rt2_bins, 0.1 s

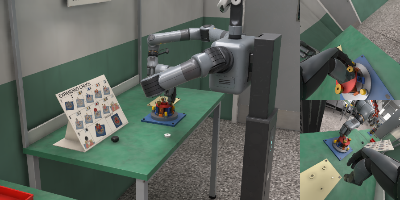R 609 -239 172, 0 0 -100, -35 94 0, 28, tips 17 25 123, 26 69 125, 6 70 124, -13 40 66. L 404 -40 111, 0 0 -100, -11 99 0, 16, tips 16 -31 123, 25 -63 125, 6 -64 124, -13 -40 63. Base. Camera -497 1934 813, 44 -84 -31, -89 -46 0

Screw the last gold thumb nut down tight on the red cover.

0 128 128 128 128 128 128 180 128 128 128 128 128 128 128 128 128 128 128 128 128 128 128 128 128 98 253 128 128 128 128 128 128 128 128 128 128 128 128 128 128 128
